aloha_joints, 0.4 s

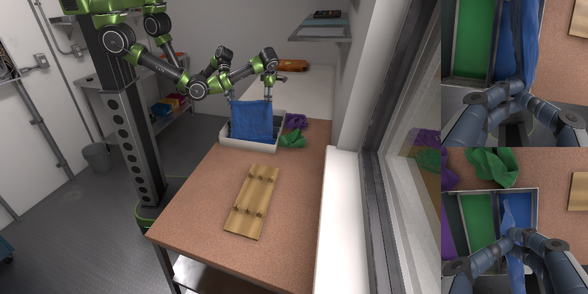R joints -10 47 67 37 -97 120, 715 -43 276, 0 -1 -100, -17 -99 1, 0, tips 0 -10 142, 12 -1 144, -12 -2 144. L joints -17 15 118 44 -106 117, 509 5 263, 21 -11 -97, -16 -98 7, 0, tips 0 9 141, 12 3 145, -12 7 141. Torso joints 680. Base. Camera 665 -1181 768, -16 81 -57, 99 15 -6
[-0.304, 0.263, 2.063, 0.764, -1.857, 2.042, 0.00, 0.000, 0.009, 0.141, 0.012, 0.003, 0.145, -0.012, 0.007, 0.141, -0.176, 0.824, 1.170, 0.648, -1.688, 2.093, 0.00, 0.000, -0.010, 0.142, 0.012, -0.001, 0.144, -0.012, -0.002, 0.144, 0.680, 0.000, 0.000, 0.000]

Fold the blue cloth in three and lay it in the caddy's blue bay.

[-0.242, 0.231, 2.128, 0.781, -1.857, 1.979, 0.00, 0.000, -0.014, 0.128, 0.012, 0.024, 0.131, -0.012, 0.021, 0.133, -0.211, 0.864, 1.122, 0.644, -1.660, 2.116, 0.00, 0.000, 0.014, 0.128, 0.012, -0.021, 0.132, -0.012, -0.021, 0.132, 0.680, 0.000, 0.000, 0.000]
